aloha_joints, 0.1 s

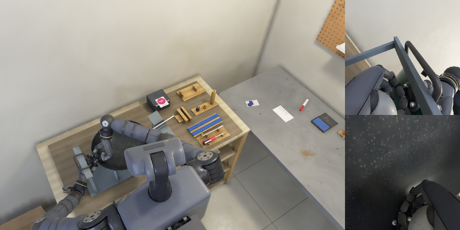R joints 55 -1 -51 59 75 -97 161, 527 110 169, -4 85 -52, -59 -44 -68, 0, tips 17 35 106, 19 53 107, 7 45 64, -10 43 57, -22 42 52. L joints 44 39 -95 68 53 61 112, 533 110 165, 0 -93 37, -100 1 0, 0, tips 18 -36 107, 19 -55 108, 7 -44 68, -10 -41 60, -22 -41 55. Torso joints 774. Base. Camera -295 183 1478, 52 -34 -78, -52 -85 2
[0.766, 0.685, -1.663, 1.193, 0.920, 1.066, 1.948, 0.00, 0.018, -0.036, 0.107, 0.019, -0.055, 0.108, 0.007, -0.044, 0.068, -0.010, -0.041, 0.060, -0.022, -0.041, 0.055, 0.963, -0.011, -0.884, 1.028, 1.303, -1.699, 2.808, 0.00, 0.017, 0.035, 0.106, 0.019, 0.053, 0.107, 0.007, 0.045, 0.064, -0.010, 0.043, 0.057, -0.022, 0.042, 0.052, 0.774, 0.000, 0.000, 0.000]

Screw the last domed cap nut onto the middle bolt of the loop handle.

[0.766, 0.685, -1.662, 1.197, 0.921, 1.063, 1.945, 0.00, 0.018, -0.039, 0.106, 0.020, -0.052, 0.107, 0.007, -0.044, 0.068, -0.010, -0.041, 0.061, -0.021, -0.040, 0.055, 0.938, 0.055, -0.957, 1.225, 1.173, -1.612, 2.707, 0.00, 0.016, 0.035, 0.106, 0.019, 0.052, 0.107, 0.007, 0.045, 0.063, -0.010, 0.043, 0.057, -0.022, 0.042, 0.052, 0.773, 0.000, 0.000, 0.000]
